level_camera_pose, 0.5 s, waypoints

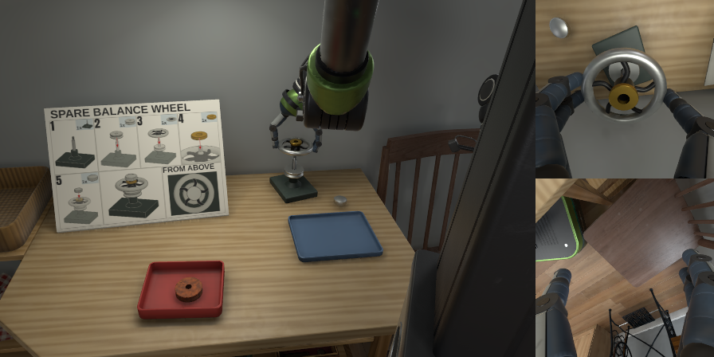R 493 520 770, 0 100 0, 37 0 93, 126, tips 0 -75 146, 12 74 147, -12 74 147. L 83 492 964, 0 100 0, -100 0 7, 89, tips 0 53 145, 12 -54 147, -12 -54 147. Base. Camera 640, 1 53 85, 100 -2 0
R623630443500600500537500593126t500500500i500500500m500500500 L521623491500600500400500507089t500500500i500500500m500500500 B500500500

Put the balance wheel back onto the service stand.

R623630442 L521628491500600500400500508075t500465495i500530498m500530498
